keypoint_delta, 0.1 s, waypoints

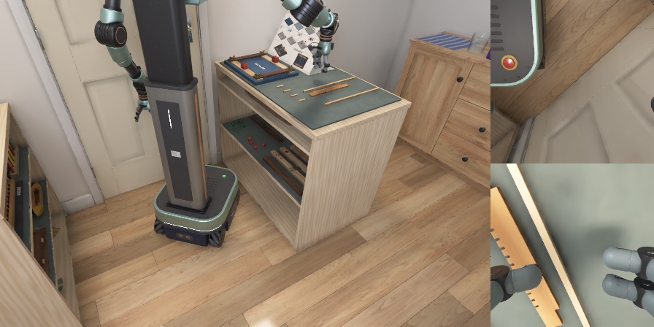R 384 588 1498, -1 100 0, -22 0 98, 44, tips 0 -31 129, 12 30 131, -12 30 131. L -532 871 1454, -6 100 1, -96 -6 29, 126, tips 0 75 145, 12 -74 147, -12 -74 147. Base. Camera 1480, 0 62 78, 100 0 0

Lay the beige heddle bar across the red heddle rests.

R547512436518500511486500489t500500500i500500500m500500500 L499500500501500499501500500 B499499500
